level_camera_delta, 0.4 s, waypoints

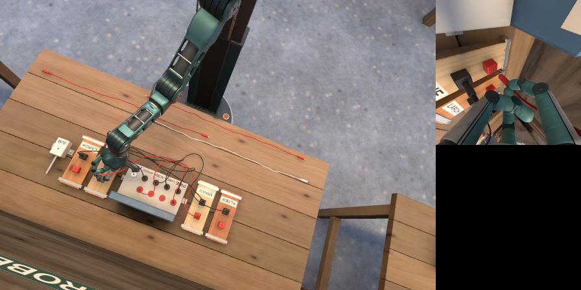R -299 1091 168, -60 63 -50, -48 -78 -40, 16, tips 0 29 106, 8 5 150, -8 5 150. Base. Camera 1194, 15 95 27, 99 -16 0

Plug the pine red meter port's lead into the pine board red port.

R500502500500500500485t500500500i489494493m511495494
